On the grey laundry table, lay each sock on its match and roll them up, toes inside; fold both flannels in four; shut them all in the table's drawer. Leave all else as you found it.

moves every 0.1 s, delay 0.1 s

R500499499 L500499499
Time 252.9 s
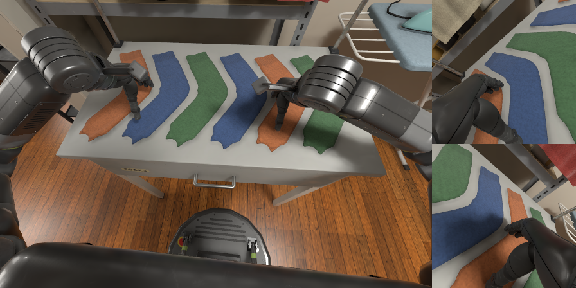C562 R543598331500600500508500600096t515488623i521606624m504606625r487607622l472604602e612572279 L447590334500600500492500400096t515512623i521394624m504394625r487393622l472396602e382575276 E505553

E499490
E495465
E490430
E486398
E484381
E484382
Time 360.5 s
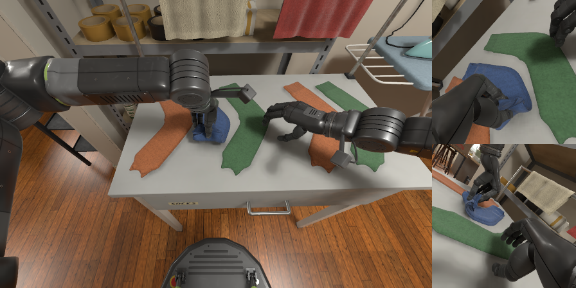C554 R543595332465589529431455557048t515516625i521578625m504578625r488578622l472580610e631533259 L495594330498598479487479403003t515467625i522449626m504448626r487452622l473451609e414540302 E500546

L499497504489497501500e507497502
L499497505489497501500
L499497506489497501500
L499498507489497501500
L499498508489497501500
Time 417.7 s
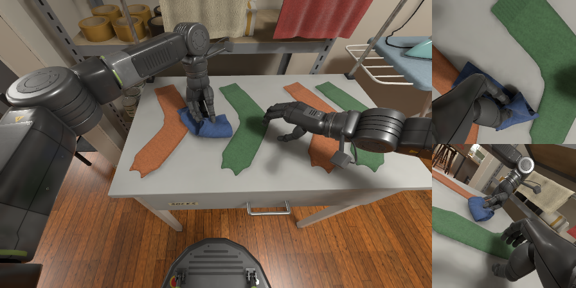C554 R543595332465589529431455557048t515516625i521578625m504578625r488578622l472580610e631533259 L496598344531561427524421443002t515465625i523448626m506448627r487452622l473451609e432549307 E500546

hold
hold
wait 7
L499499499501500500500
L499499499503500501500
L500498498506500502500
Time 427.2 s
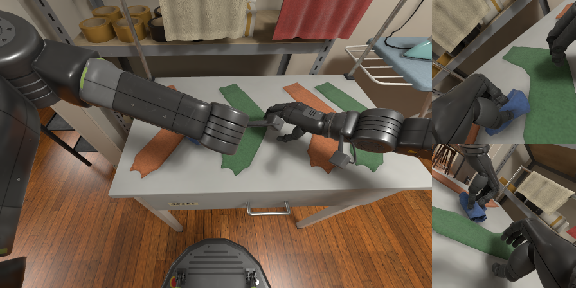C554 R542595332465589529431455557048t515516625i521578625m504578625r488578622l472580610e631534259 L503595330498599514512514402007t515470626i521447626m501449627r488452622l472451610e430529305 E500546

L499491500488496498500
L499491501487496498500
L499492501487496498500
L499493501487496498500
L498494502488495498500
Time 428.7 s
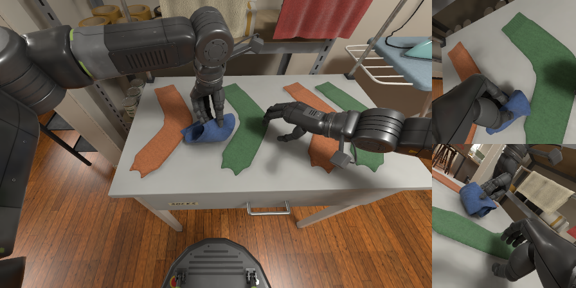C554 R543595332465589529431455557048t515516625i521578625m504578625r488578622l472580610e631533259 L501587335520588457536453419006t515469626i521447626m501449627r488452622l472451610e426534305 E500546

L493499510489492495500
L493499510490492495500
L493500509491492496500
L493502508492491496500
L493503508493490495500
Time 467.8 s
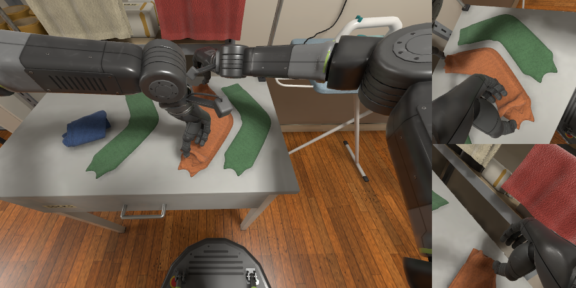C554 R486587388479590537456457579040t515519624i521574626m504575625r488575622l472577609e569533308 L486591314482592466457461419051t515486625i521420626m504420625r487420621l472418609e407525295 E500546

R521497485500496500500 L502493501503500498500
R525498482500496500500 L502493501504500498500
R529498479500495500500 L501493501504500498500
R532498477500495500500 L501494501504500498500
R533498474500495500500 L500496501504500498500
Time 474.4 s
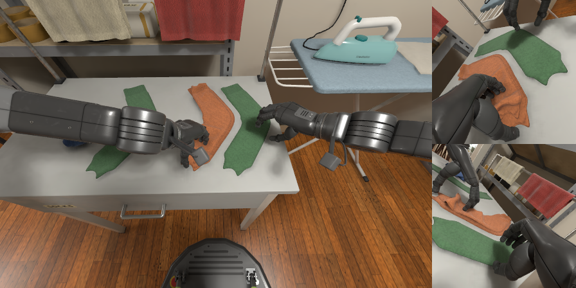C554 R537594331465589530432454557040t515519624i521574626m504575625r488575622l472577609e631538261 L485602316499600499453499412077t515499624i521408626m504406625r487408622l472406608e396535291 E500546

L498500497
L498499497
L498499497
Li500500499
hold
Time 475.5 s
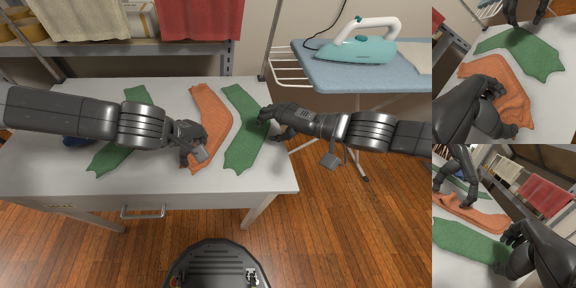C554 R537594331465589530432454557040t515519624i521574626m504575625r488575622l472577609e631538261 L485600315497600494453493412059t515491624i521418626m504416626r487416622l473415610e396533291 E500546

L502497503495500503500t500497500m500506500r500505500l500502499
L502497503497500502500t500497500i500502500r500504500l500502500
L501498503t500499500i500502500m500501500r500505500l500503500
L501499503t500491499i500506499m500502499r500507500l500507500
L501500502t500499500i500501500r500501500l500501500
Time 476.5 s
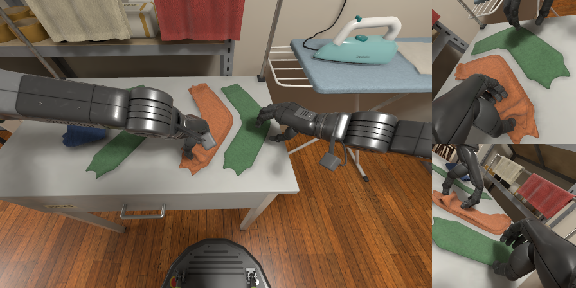C554 R537594331465589529432454557040t515519624i521574626m504575625r488575622l472577609e631538261 L486600318495600492453491412043t515482624i521424625m504424625r487424622l472422609e399532293 E500546

L499504499507500496500e493505497
L498503498507500496500
hold
L499501499502500499500
hold
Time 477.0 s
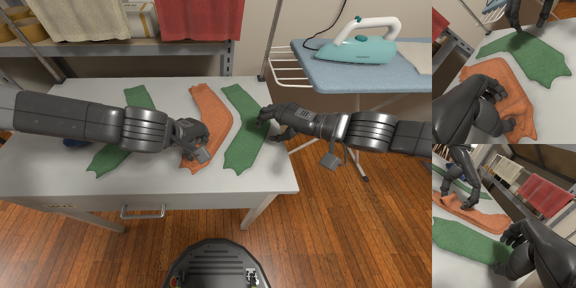C554 R537594331465589530432454557040t515519624i521574626m504575625r488575622l472577609e632538261 L486602318501600501453501412043t515482624i521424625m504424625r487424622l472422609e397535292 E500546

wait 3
Lm500500501
hold
hold
L498499499t500506500i500493500m500493500r500494500l500494500
L498499498t500511500i500486500m500486500r500488500l500489500
L498500497t500515500i500480499m499480499r500485500l500486498
L498500496i500483499m499482499
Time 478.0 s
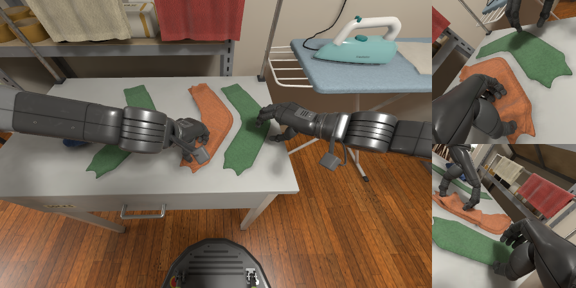C554 R537594331465589529432454557040t515519624i521574626m504575625r488575622l472577609e631538261 L486602318501600501453501412061t515490624i521414625m504415626r487415622l472412609e396535291 E500546

Li500495500m500488499
L498499497i500503500
L498499497i500505501m500499500
L498499497m500502500
L498499497i500502500m500506500
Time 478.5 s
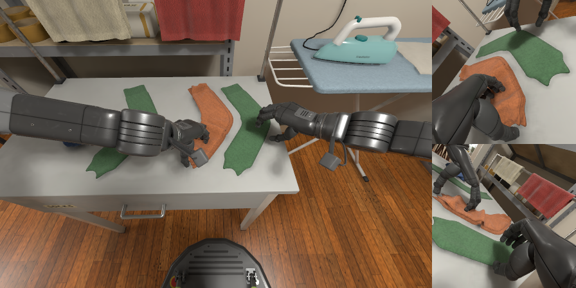C554 R537594331465589529432454557040t515519624i521574626m504575625r488575622l472577609e631538261 L485602317501600501453501412080t515499624i521407625m504400624r487408622l472407608e396535291 E500546

L498499497m500507501
L498499497
L499499497m500504501
L499499497
L498500497
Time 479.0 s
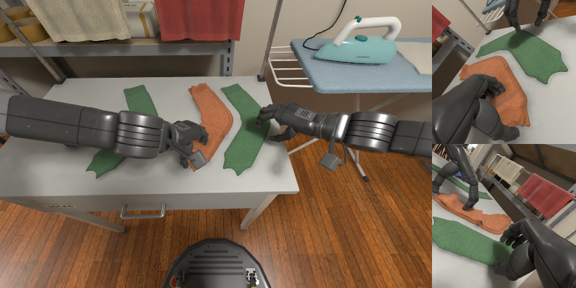C554 R537594331465589530432454557040t515519624i521574626m504575625r488575622l472577609e631538261 L485602316501600501453502412076t515499624i521409625m504407626r487408622l472407608e395535290 E500546

L498500497m500502500
hold
hold
hold
R498497504499501500500t500501500i500499499m500499500r500499500l500499500 L500495499t500494500i500507500m500506500r500505500l500506501
R496495509498502499500 L500491499t500488500i500511500m500511500r500511500l500510501
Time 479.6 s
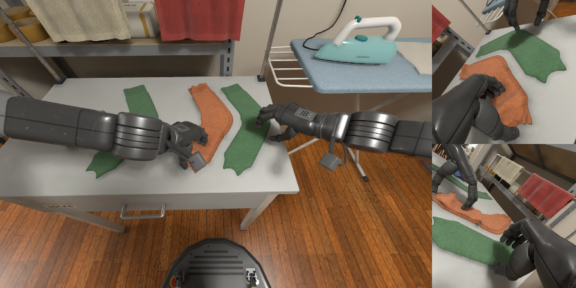C554 R537594331465589529432454557040t515519624i521574626m504575625r488575622l472577609e631538261 L484602316501600501453502412075t515498624i521409625m504409625r487408622l473407608e395535290 E500546

R494494514498503498500i500499500 L500488499t500494501i500503501m500501500r500507500l500505501
R493494516498503497500 L501488499t501483499i500508500m500504499r500507500l500504499
R493494517498503497500 L502487499t500498500i500503500m500504500r500503500l500500499
R493493519497504497500 L503488499501500500500t500499500l500501500
R493494520497504497500 L503490499
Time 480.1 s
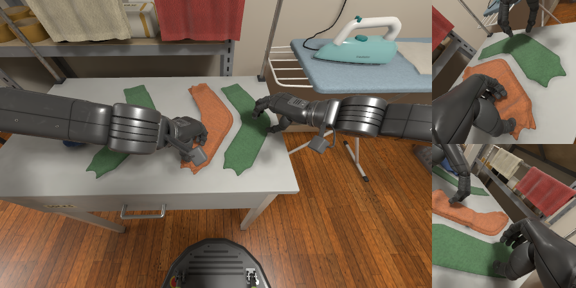C554 R534592338470591528433459562038t515520624i521573625m504574625r488574622l472576609e628535267 L485597315501600501453502412050t515484624i521420625m504419625r487419622l473417609e395533290 E500546

R492494521497504497500 L505492499
R492495522497504497500 L508493499
R492496523496505496500 L511495499
R491496525496506496500 L513495499500500499500e513493507
R490496525496505496500 L515496499
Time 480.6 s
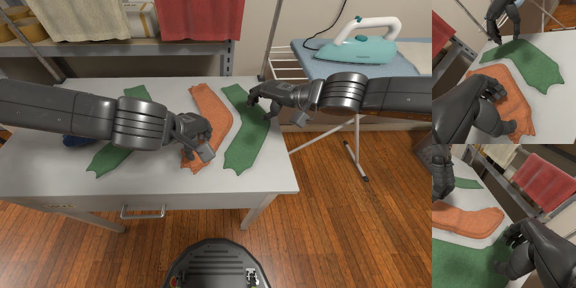C554 R531590349477594523436467569038t515520624i521573625m504574625r488574622l472576609e620528277 L489594315501600502453502412051t515486625i521420625m504420626r487419622l473417610e398530291 E500546

R490496526497505496500e477490521 L517496498
R490497526497505496500e477495521 L520497498
R490498527496506496500e477499521 L520497498
R490498528495505496500e475498521 L519497499
R489499529495505496500e472499522 L518499498
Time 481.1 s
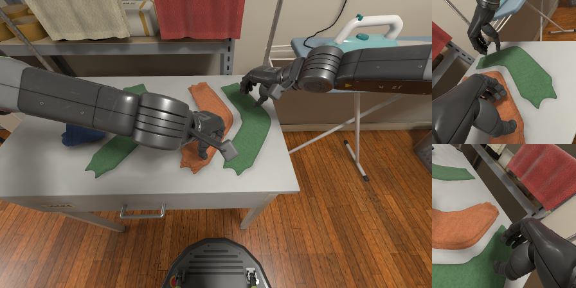C554 R526589361485597519440476577038t515520624i521573625m504574625r488574622l472576609e608522287 L498592315501600502453502412051t515486625i521420625m504420626r487419622l473417610e407527296 E500546

R488500530495505496500e470500522 L518500498
R488502530495505497500e468502522 L519502498
R488502531495505497500 L519502499
R489504531495505497500 L519503498
R489504529495505496500 L518503498
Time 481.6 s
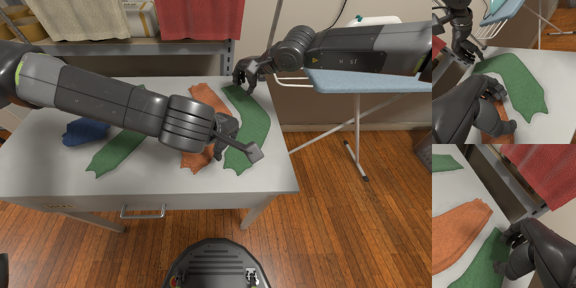C554 R521590376492599510446487583038t515520624i521573625m504574625r488574622l472576609e594523297 L507593315501600502453502412051t515486625i521420625m504420626r487419622l473417610e416527300 E500546

R490505526496504496500 L516504498
R490505524496504497500 L513504498
R492506521496504497500 L510505498
R492506518496504497500 L507505499
R494507514496504497500 L505507499
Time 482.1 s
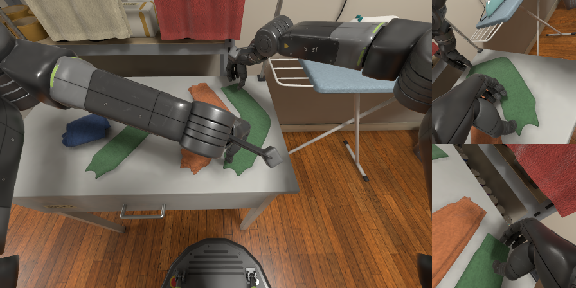C554 R517594388498600502451497587038t515520624i521573625m504574625r488574622l472576609e579530305 L514596314501600502453502412051t515486625i521420625m504420626r487419622l473417610e424529303 E500546

R494508511497504498500 L503508499
R496510508497502498500 L502510499
R496512505498501498500 L502510499
R497513504498500498500 L501510499
R498513502 L501508499e503503501
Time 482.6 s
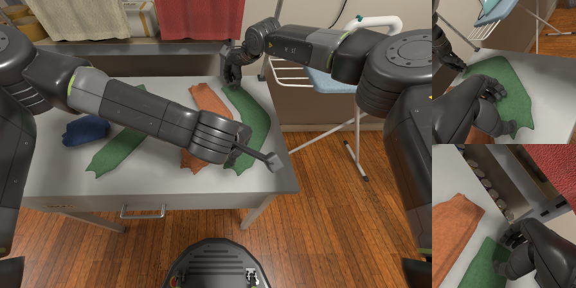C554 R515599392501600497454503589038t515520624i521573625m504574625r488574622l472576609e569535308 L515600314501600502453502412051t515486625i521420625m504420626r487419622l473417610e427533305 E500546

R499509501499500500500 L500505499
hold
hold
Ri500501500
hold
R500500498t500504500i500496500m500496500r500494500l500495500 Lt501496500i500505500m500505500r500505500l500503500
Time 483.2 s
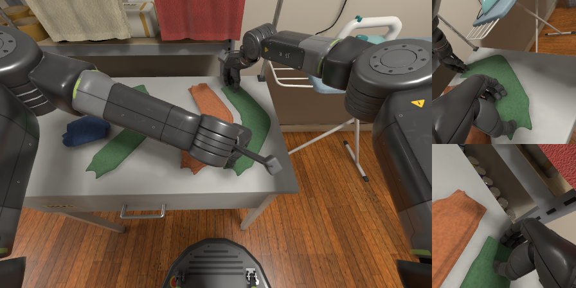C554 R514602393501600496455505589038t515520624i521573625m504574625r488574622l472576609e566539309 L516602314501600502453502412051t515486625i521420625m504420626r487419622l473417610e427533305 E500546

L500501501
R501499497t500504500i500496500m500496500r500494500l500495500 Li500505500m500505500r500505500l500503500
R502499497t500504500i500495500m500496500r500494500l500495500 L501501502t500496500i500505500m500505500r500505500l500503500
R502499496t500504500m500496500r500494500l500495500 Lt500496500i500505500m500505500r500505500l500503500
Rt500504500i500495500m500496500r500494500l500495500 L501501501t500495500i500506500m500505500r500506500l500503500
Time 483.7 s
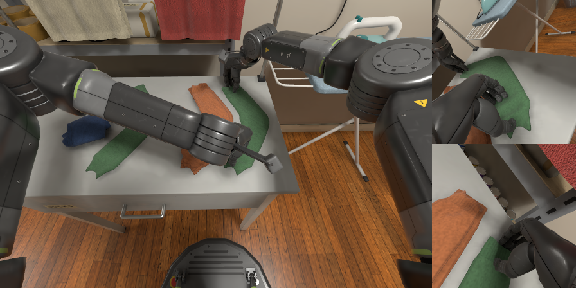C554 R515602393501600496454505589027t515525624i521567625m504568625r488565622l472569609e567538309 L516602315501600502453502412041t515483625i521427626m504427626r487427622l473421610e428533305 E500546

R501499496t500504500i500495500m500496500r500494500l500495500 L501500501t500495500i500506500m500505500r500506500l500503500
Rt500504500i500495500m500496500r500494500l501495500 Lt500494500i500506500m500505500r500506500l500504500
R502499497t500505500i500495500m500496500r500494500l501495500 L501501501t500494500i500506500m500505500r500506500
R501499497t499505500i500495500m500496500r500494499l500495500 L501501501t500494500i500506500m500505500r500506500l500504500
R501499496t499505500i500495500m500496500r500494499l500495500 L501501501t501494500i500506500m500505500r500506500l500504500
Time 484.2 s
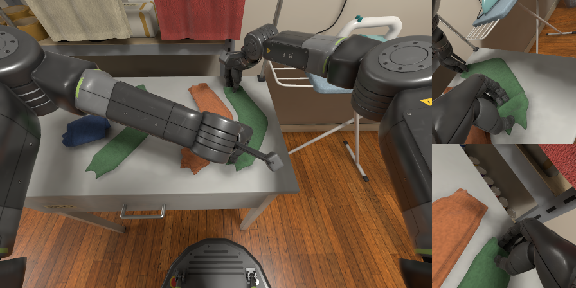C554 R515602392502600495454505589015t516531625i521560626m504561625r487555622l473561609e569537308 L516602316501600502453502412027t514477625i521435626m504435625r487436622l472427610e428533305 E500546

R501500496t499505500i500494500m500496500r500494500l500495500 L500501501t501493500i500507500m500505500r500506500l500504500
Rt500506500i500494500m500496500r500495500l500495500 L500501501t500493500i500507500m500505500r500506500l500505500
R501499497t500506500i500494500m500495500l500495500 L501501501t500494500i500507500m500505500r500506500l500505500
R501500497t500507499i500494499m500495500r500498500l500495500 L501501501t500493499i500508499m500505500r500506500l500506500
R501500497t500508499i500493498m500495500l500495500 L501501501t500493500i500508499m500505500r500506499l500506500
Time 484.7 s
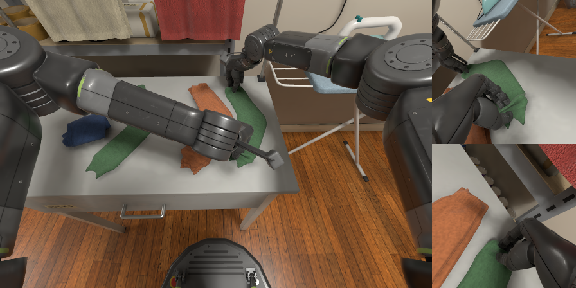C554 R516602390502600496454505589002t515537625i521553626m504555625r487548622l472553609e570537308 L517602317501600502453503412009t515468625i521444626m504443626r487446622l472434610e428534305 E500546

R502500497m500495500 Lt500494500i500508499m500505500r500506499l500506500
R502500496t500503499i500496499m500495500 L501500500t500494500m500505500r500505500l500506500
Rt500505498m500498499 Lt501493499m500506499l500506500
Rt501519493i499489496m500496497 L500501500m500501499l501507500
Rt503531487i498483493m500493496 Lt502480493i499510496m500504497l501508500
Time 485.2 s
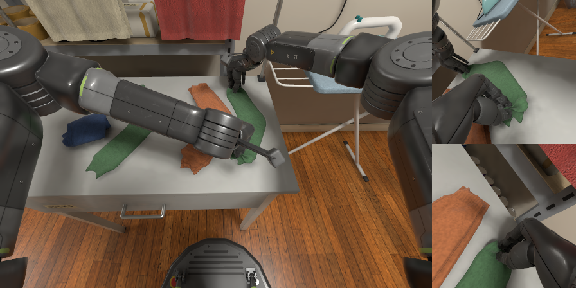C554 R516602390502600496454505589000t515537625i522552626m504551626r487547622l472548609e572536308 L517602318501600502453503412000t514465626i521450626m504449626r487453622l472444610e429534305 E500546

Rt505539480i497478490m501491495 Lt504467486i498517493m501508496
Lt506460480i497521490m501510495
Lm501510495
hold
L500500499
R499497498502500500500 L500497499499500501500t505461480i497522489
R500495497503500501500 L500493499
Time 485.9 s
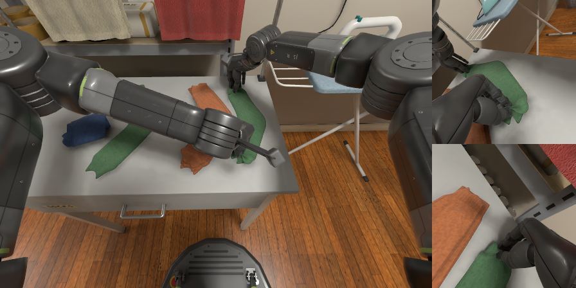C554 R516602390502600496454505589000t515540625i521551626m505550625r487547622l472548609e572536308 L517602318501600502453503412000t514463625i522450626m503450625r487453622l473451610e429534305 E500546

R500492496505500502500 L500488499498500502500
R501490496506500503500 L500486498497500502500
R500487496507500503500 L500484498497500502500
R500487495507500504500e510487495 L500484497497500501500
R500486495507500504500 L500482497497500501500
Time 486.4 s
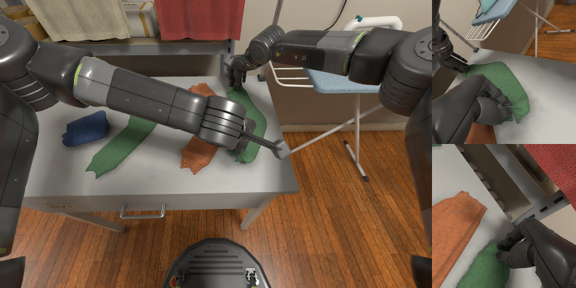C554 R516599389498600504454496589000t515540625i521551626m505550625r487547622l472548609e576532306 L517597317499600498453498412000t514462625i521449626m503450625r487453622l473451610e429530305 E500546

R500485494507500504500 L499481497
R500483493506500503500 L499481497e500486496
R500482493505500503500 L498480496
R499479493505500503500 L498479495
R498477492505500502500 L497478495
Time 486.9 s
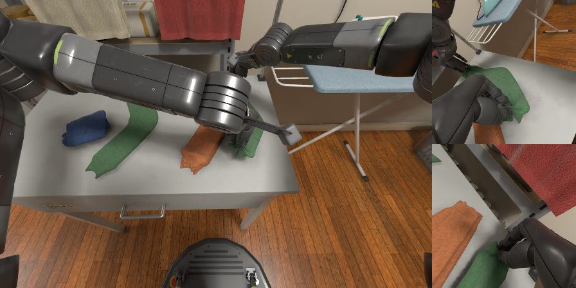C554 R516592386492599514455484588000t515540625i521551626m505550625r487547622l472548609e581524302 L517589316498600496453495412000t514462625i521449626m503450625r487453622l473451610e428524303 E500546

R497476491505500502500 L497478495
R497476491505500502500 L496478495
R496476491505500503500e511494493 L495479495
R495476491505500502500e510496494 L495479496
R495477492505500502500 L495480496
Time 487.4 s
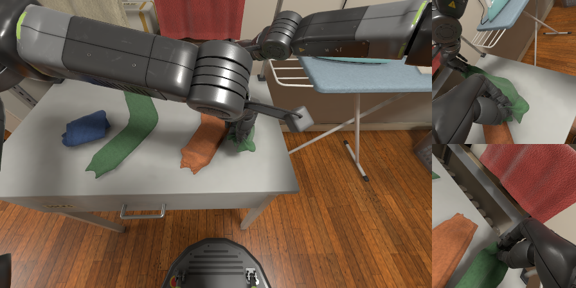C554 R515581383488597522456475586000t515540625i521551626m505550625r487547622l472548609e586518299 L516579314498600496453495412000t514462625i521449626m503450625r487453622l473451610e426519301 E500546

R494478494505500502500 L494482496
R493480495503500502500 L492483496
R491481495502500501500 L490484497
R489483495501500501500 L489485497
R487484496 L488485497
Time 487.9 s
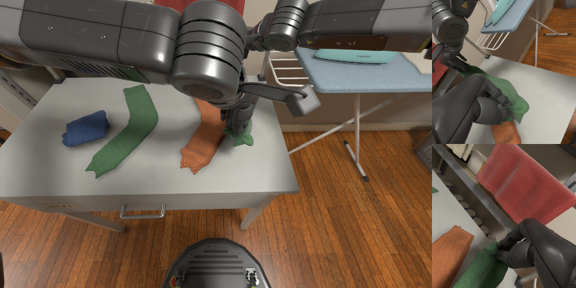C554 R512571381485595528457468584000t515540625i521551626m505550625r487547622l472548609e588515296 L513570313498600496453495412000t514462625i521449626m503450625r487453622l473451610e422515298 E500546

R486485497501500501500 L487486497
R485486497 L486488497
R486487497501500500500 L486490497e486495492
R487489497501500500500 L488491497
R488490498 L489491498
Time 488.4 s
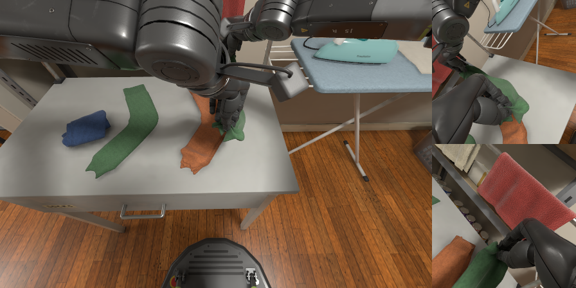C554 R506564380484594529457467584000t515540625i521551626m505550625r487547622l472548609e585512296 L507565312498600495453495412000t514462625i521449626m503450625r487453622l473451610e416513295 E500546

R489491498 L490493498
R493494499501500500500 L494495499
hold
L500499499
hold
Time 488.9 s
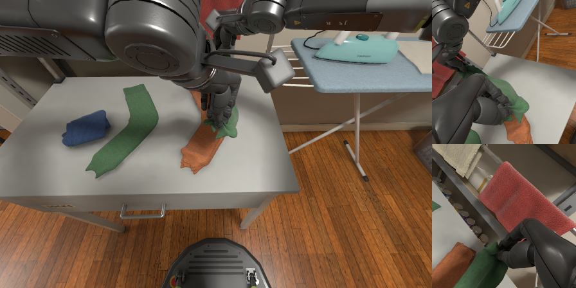C554 R502561380484594531457466584000t515540625i521551626m505550625r487547622l472548609e582511297 L503562312498600496453495412000t514462625i521449626m503450625r487453622l473451610e413512293 E500546

hold
hold
hold
hold
hold
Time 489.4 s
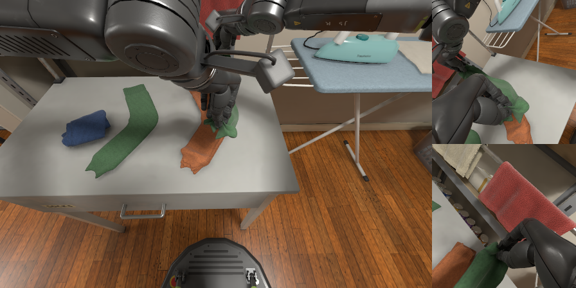C554 R502561379484594531457465583000t515540625i521551626m505550625r487547622l472548609e582511297 L503562311498600495453495412000t514462625i521449626m503450625r487453622l473451610e413512293 E500546

hold
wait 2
B500506500
B500517500
B499530500
B499542500
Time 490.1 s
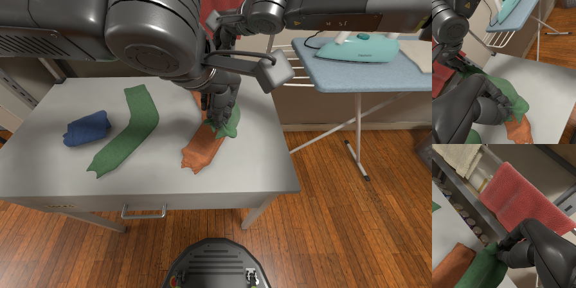C554 R502561379484594531457465584000t515540625i522551626m505550625r487547622l472548609e580511297 L503562311497600495453495412000t514462625i521449626m503450625r487453622l473451610e411512293 E500546

B499552500
B499561500
B499565500
B499567500
B499565500
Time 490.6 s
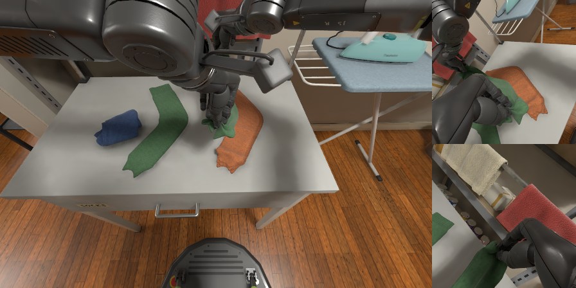C554 R502561379484594531457465583000t515540625i521551626m505550625r487547622l472548609e582511297 L503562311498600495453495412000t514462625i521449626m503450625r487453622l473451610e412512292 E500546

B499562500
B499555500
B499548499
B499537500
B499525500
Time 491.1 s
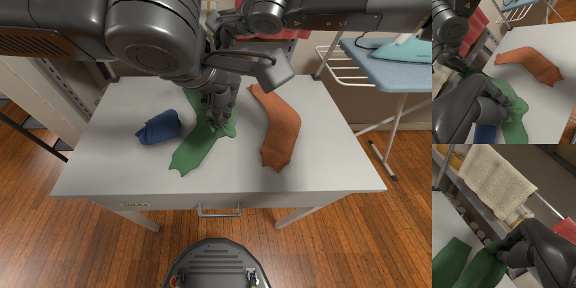C554 R502561379485594531457466584000t515540625i522551626m505550625r487547622l472548609e583511297 L503562311498600495453495412000t514462625i521449626m503450625r487453622l473451610e414512293 E500546

R504499499500500501500 B499512500
hold
hold
hold
hold
